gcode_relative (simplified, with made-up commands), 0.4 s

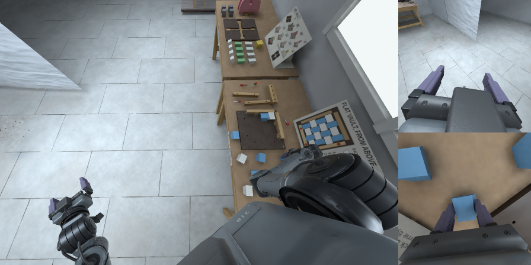R -18 -606 30, 0 0 -100, 95 32 0, 48. L 485 392 356, 86 25 -44, 20 -97 -17, 94. Base. Head -36 69. Camera 205 -33 926, 29 -21 -93, -59 -81 0

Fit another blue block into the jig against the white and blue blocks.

T1 G91 G1 X0.0 Y0.1 Z19.9 A0.0 B0.0 C0.0 S37.7
